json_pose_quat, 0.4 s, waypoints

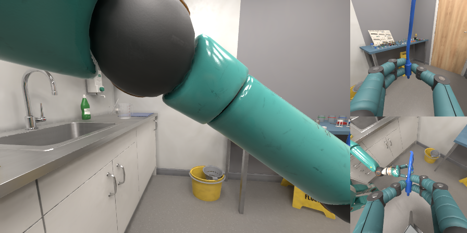R 432 -434 392, 44 54 -71, 77 -64 0, 6, tips 0 -12 144, 12 11 146, -12 12 146. L 557 -313 118, 77 -64 -3, -64 -76 -9, 7, tips 0 12 144, 12 -12 146, -12 -13 146. Base. Camera 197 22 241, 96 24 -14, 24 -97 0
{"right": {"position": [0.432, -0.434, 0.392], "rotation": [0.163, -0.838, -0.393, -0.342], "gripper": 0.006, "thumb": [0.000, -0.012, 0.144], "index": [0.012, 0.011, 0.146], "middle": [-0.012, 0.012, 0.146]}, "left": {"position": [0.557, -0.313, 0.118], "rotation": [0.208, 0.665, -0.275, 0.663], "gripper": 0.007, "thumb": [0.000, 0.012, 0.144], "index": [0.012, -0.012, 0.146], "middle": [-0.012, -0.013, 0.146]}, "base": [0.000, 0.000, 0.000]}

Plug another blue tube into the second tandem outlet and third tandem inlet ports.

{"right": {"position": [0.433, -0.434, 0.392], "gripper": 0.000, "thumb": [0.000, 0.013, 0.130], "index": [0.012, -0.009, 0.137], "middle": [-0.012, -0.011, 0.136]}, "left": {"position": [0.557, -0.312, 0.118], "rotation": [0.208, 0.665, -0.274, 0.663], "gripper": 0.000, "thumb": [0.000, -0.014, 0.129], "index": [0.012, 0.009, 0.136], "middle": [-0.012, 0.008, 0.136]}, "base": [-0.077, -0.021, 0.082]}
